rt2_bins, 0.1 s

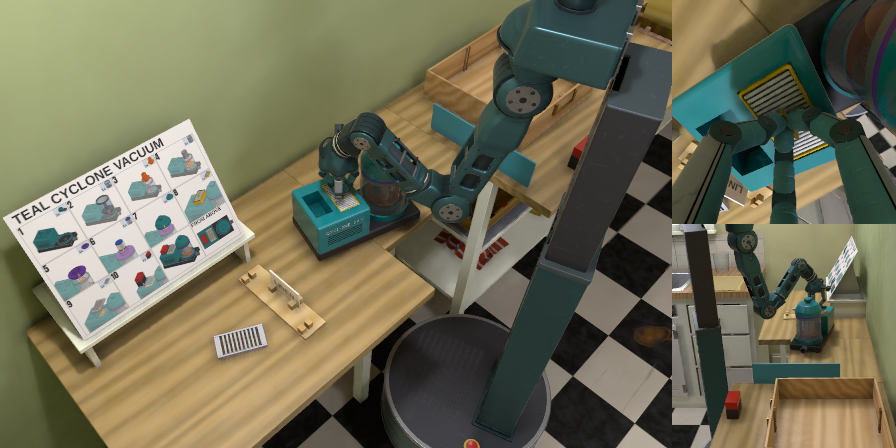R 430 67 998, 3 -5 -100, -100 7 -3, 0, tips 0 -7 152, 10 6 152, -6 4 152. Base. Camera -47 1025 2096, 30 -59 -75, -89 -45 0

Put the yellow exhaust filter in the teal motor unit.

0 128 128 125 128 128 128 252 128 128 128 128 128 128 128 128 128 128 128 128
